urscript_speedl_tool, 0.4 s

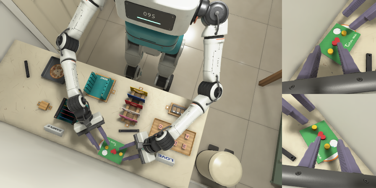R -186 910 -5, 33 68 -65, -89 -1 -46, 42. L -81 911 -47, -70 68 -22, -30 0 95, 42. Base. Camera 1789, 0 96 27, 100 0 0

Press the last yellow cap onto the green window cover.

speedl(in_tool([0.027, -0.001, -0.150, 0.00, 0.00, 0.00]), a=5) # right
rq_move(172) # right
speedl(in_tool([0.026, -0.001, -0.149, 0.00, 0.00, 0.00]), a=5) # left
rq_move(172) # left
set_base([0.000, 0.000, 0.000])
